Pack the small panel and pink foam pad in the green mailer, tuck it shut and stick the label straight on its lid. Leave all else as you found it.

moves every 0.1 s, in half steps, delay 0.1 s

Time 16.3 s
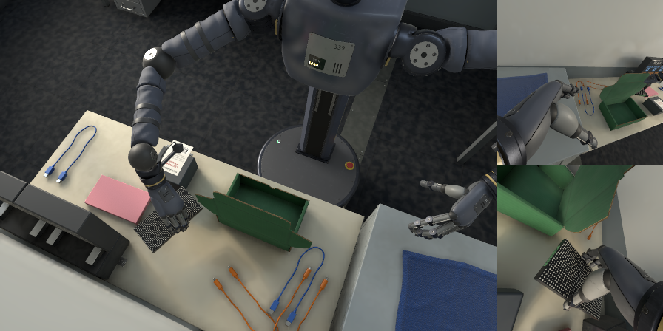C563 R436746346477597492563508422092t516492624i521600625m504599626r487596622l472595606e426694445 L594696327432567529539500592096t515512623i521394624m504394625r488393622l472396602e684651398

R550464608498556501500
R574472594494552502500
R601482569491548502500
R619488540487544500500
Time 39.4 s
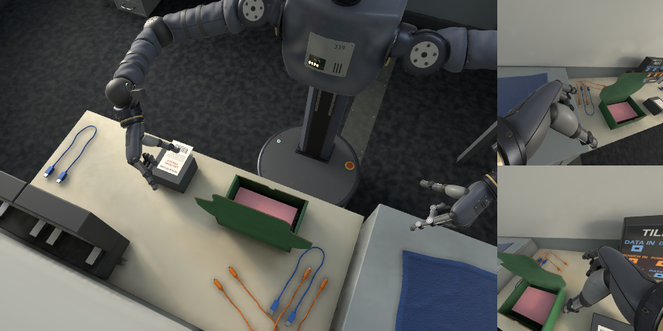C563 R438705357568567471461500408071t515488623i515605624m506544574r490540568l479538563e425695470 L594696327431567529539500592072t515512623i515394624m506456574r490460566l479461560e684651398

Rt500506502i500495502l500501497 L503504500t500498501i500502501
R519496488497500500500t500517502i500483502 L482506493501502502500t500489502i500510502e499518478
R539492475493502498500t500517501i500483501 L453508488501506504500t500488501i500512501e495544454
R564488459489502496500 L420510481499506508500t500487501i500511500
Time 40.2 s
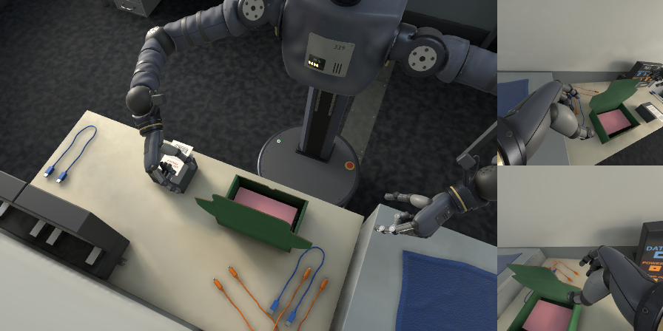C563 R457700345571559461458491410039t516509625i515584625m506544574r490540566l478539560e427702460 L567698321427561531543506590046t515496625i515414625m506456574r490460566l479461560e676685375

R554488472488502491500i500495500m500500501r501500500 L372504487492490513500t500489500i500505500
R531494484t500503500i500496500m500500501r500500501 L372502487496488511500t500498500i500502500
R512500493496500498500r499500500 L378502485498488511500t501489499i501514498m500500498r500500498l500500499
Rt500504500 L402500487499488508500t500497500i500502500m500500501r500500499l500501500
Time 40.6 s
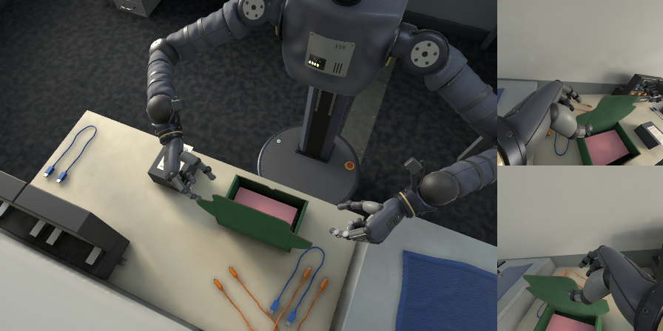C563 R466698340573552456457486411031t515514624i515578625m506544575r490540566l479539559e429705456 L540698318420555523536513593034t515488624i516422625m506456574r490460566l479461560e656704361

R503502500500500500500t500504500i500495500m500500499 L430502491499492506500t499496500m500500501r500500501l500500501
Rt500501500i500499500 L464502495500496503500i499494501m500500501r500500501l500500501
L489502498
R504500499 L502504499
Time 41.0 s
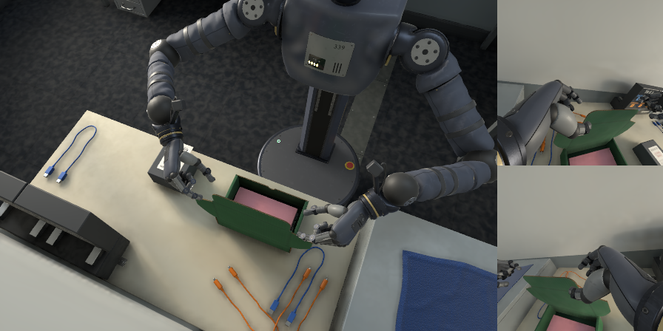C563 R466698340574552456457486411027t516517624i516575625m506544574r490540566l479539559e429705456 L526698316417552520531514594028t515483624i515424626m506456575r490460566l479461560e646709356

Rm500500501
Rt500502500i500498500 L502504499t501497500i500503500
R511508492t500511500i500489500 L491508502500498500500t500488500i500512500
R523516485500498500500t500512500i500488500 L478514507t500488500i500513500
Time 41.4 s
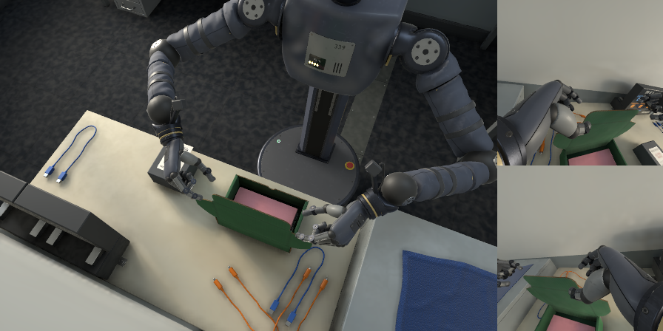C563 R466698340574552456457486411026t515518625i515575625m506544575r490540566l479539559e429705455 L526698316417552519530514594025t515481624i515425626m506456574r490460566l479461560e645710356

R531520479t500502500i500498500 L470522510t501492499i501508498m500500499r500500499l500500499
R534522479t500506499i500495499m500500499r500500499 L466524508t501500500i500503500m499500500r500499500
R532522483t500504500i500497500r501500500 L468524507t500497499i500505499m499500500r500499500
R529520485t500505499i500494499 L473522508t501486496i502516495m500500498r500500498l501499498
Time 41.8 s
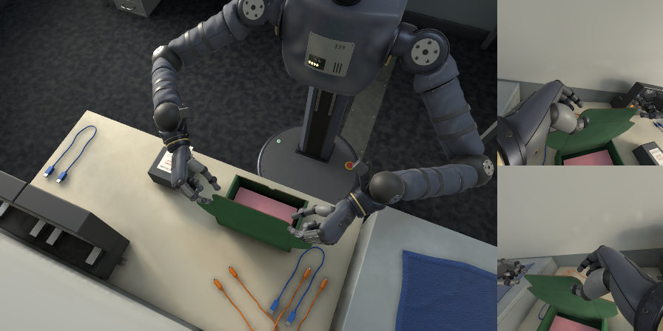C563 R472702336574552457458486410012t515527624i516565625m506544574r490540566l479539559e431709451 L519702318416552519530514594011t516472624i516436625m506457574r490460566l478461559e638714356

R520512490t499500500i499500500 L484514505t500498500i499500500m501500500r500501500l501500500
Rt500502499i500497499r499500500 L496506501t500494499i500505499m501500499r500500499l501500500
R504502499t500499501i500501501m500500501r499500500 L502502499500498500500t499506503i498491503m500500501r500500501l500500501
Rt500502500i500498500m499500500 Lt499504501l500500501
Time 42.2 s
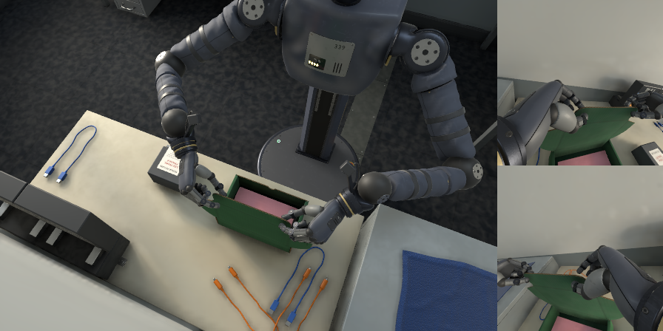C563 R475704334574552457458486411007t515530624i515562625m506543574r490540566l479539559e432710449 L516704319417552519530514594000t516465623i516443624m507456573r490460565l479461559e636716356

Rt500500501i500501501m500500501 Li499494501
Lt500502500
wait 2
L503500498
hold
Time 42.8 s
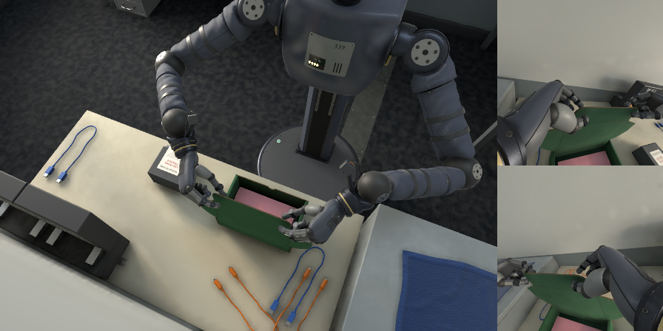C563 R475704334574552457458486411008t515530625i516563626m506543575r490540566l479539559e432710449 L516704319416552518529514595008t515470624i515438625m506456574r490460566l479461560e636716356

hold
hold
Rt500507500i501493500 Lt500495500i500504500
hold
Rt500507499i501493499 Lt500495500i500504500
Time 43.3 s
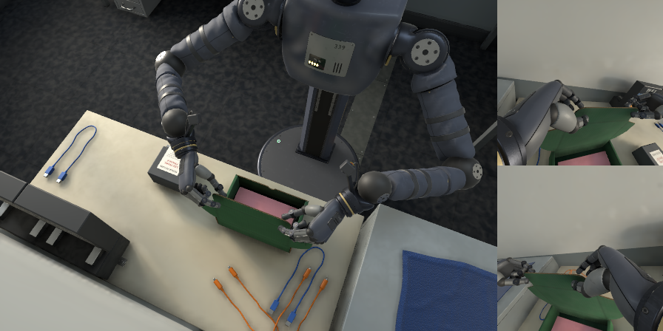C563 R475704334574552457458486411001t515535625i516558626m506543575r490540566l479539559e432710449 L516704319416552518529514595003t515467624i516440625m506456574r490460566l479461560e636716356

Rt500506499i501493499 Lt500496500i500504500
Rt500506500 Lt500496500i500504500
Rt500499500i500496500 Lt500496500i500501500
Rt501508497i501493497m500500499r500500499 Lt500496500i500499500
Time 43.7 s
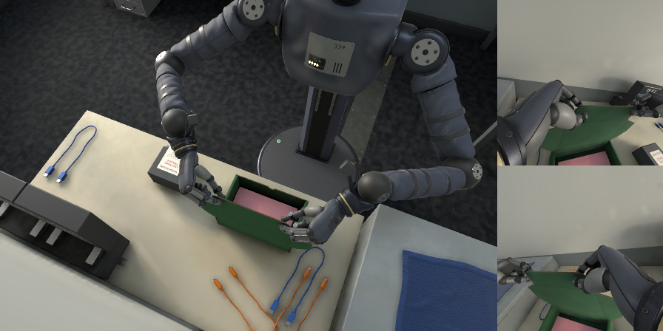C563 R475704334574551457458486411000t515538625i517553626m506543575r490540566l479539559e432710449 L516704319416552518529514595000t515462624i516443626m506456574r490460566l479461560e636716356

Rt502519491i503483491m500500497r500500497l500500498 Lt500496500
Rt503529486i505476486 Lt500498500i500502500
Rt503527487m500500497r500500497l501500497 Lt501491496i502512496m500500499r500500499l500500499
Rm500500497r500500497 Lt502481492i504522491m500500497r500500497l500500497
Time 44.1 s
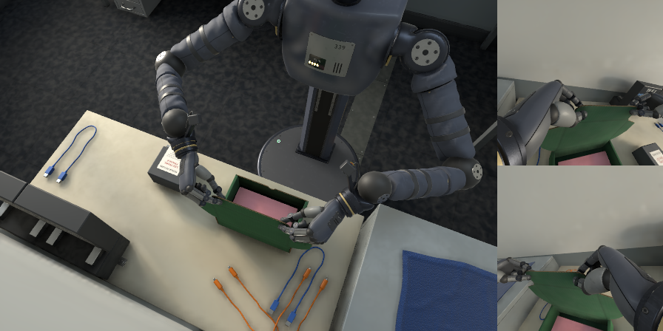C563 R475704334574552457458486411000t516540624i517552625m506543572r490540563l479539557e432710449 L516704319416552518529514595000t515458624i516443626m506456574r490460566l479461559e636716356

Rm500500497l501501498 Lt503475487i505528486l501500497
R505500504496500505500m500500497r500500497l500500498 L505502504494500499500i505526487m500500497r500500497
R509502516485504514500 L509502516480496500500m500500497r500500497l501499497
R515502526474508522500t502525488m500500497r500501497l500500498 L513504528466492501500m500500497
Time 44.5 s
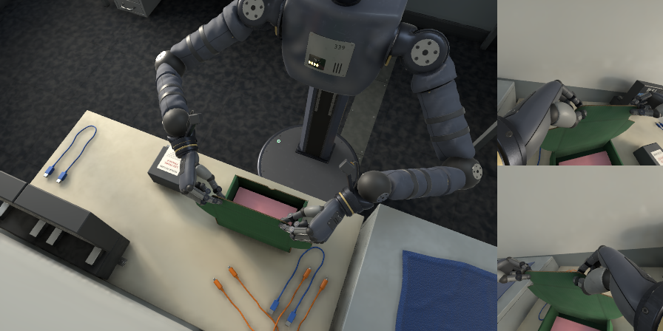C563 R475704335571553454457480412000t516540624i517552625m507544568r490540560l479539554e432711451 L516704320416553514528520594000t516457623i517445625m506456570r490460562l479461556e637717357

R518504534467510530500 L515504533456490501500m500500497r500500497l500500498
R520506533466510531500m500500497r500501498l500501498 L515506533454490502500m500500497r500500497l500500498
R519510528465512529500 L513510530454488502500
R517512525465512529500i505475487m500501498r500501499 L511512527455486504500t502477489i505526487m500500497r500499498l500499498
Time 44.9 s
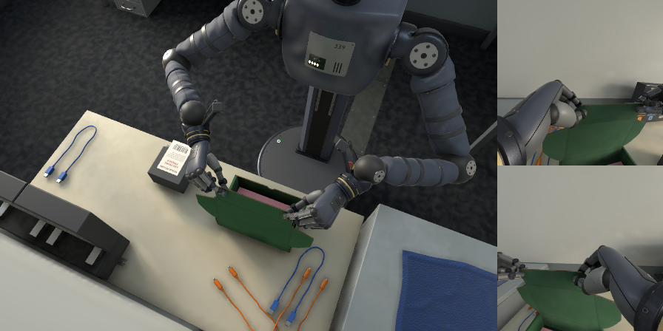C563 R478704341556552435458451424000t516541623i517553625m507544565r490541557l478540552e437720461 L518705326416553490521549585000t517456623i517445625m506456566r490460559l479460553e638727366

R517516525463514528500 L511514527454486505500e478566564
R514518522462514526500t501524489i505474486m500501498r500501499l500501499 L510518523455486507500
R512522516461512525500 L509522518454488510500m500499498r499499499l500499499
R508526511460510523500 L505524514454490512500
